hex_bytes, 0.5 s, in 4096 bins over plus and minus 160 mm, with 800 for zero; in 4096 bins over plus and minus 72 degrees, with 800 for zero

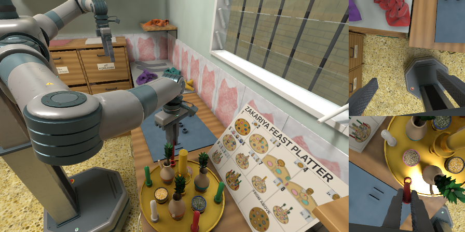R -8 494 511, 0 100 0, -69 0 -72, 17. L -400 308 1081, 0 100 0, 51 0 -86, 128. Base. Camera 633, 0 57 82, 100 0 0

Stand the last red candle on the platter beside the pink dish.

80580F835800800800FFF804801801800800800000800800800
